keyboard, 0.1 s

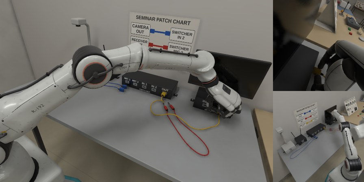R 424 441 573, 14 97 21, 87 -2 -49, 8, tips 24 47 154, 25 88 157, 9 64 89, -15 61 79, -31 60 72. Base. Camera 467, 3 51 86, 100 -6 0

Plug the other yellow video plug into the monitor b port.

> a3 r9 s2 i1 e2 z7 thumb 0 -2 0 index -1 2 0 middle 0 -1 4 ring 0 -1 1 little 1 -2 2
